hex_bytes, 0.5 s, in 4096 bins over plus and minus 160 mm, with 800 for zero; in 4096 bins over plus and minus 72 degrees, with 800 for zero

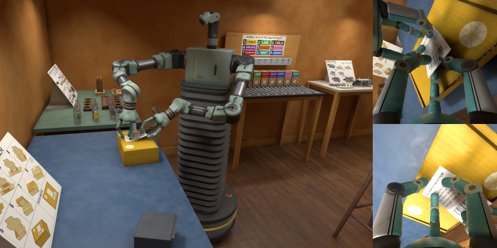R -281 560 1287, -9 100 -4, 93 10 35, 29, tips 0 -23 147, 20 11 146, -19 11 146. L -196 550 1313, -77 57 -29, -4 41 91, 19, tips 0 17 147, 14 -8 147, -16 -10 147. Base. Camera 660, 2 35 94, 100 -5 0

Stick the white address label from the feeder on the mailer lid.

8088077F8800800800C6B8008008007F880B80E7F080A80B77585670F800800800E078007EF8038008008008448337F7800800800
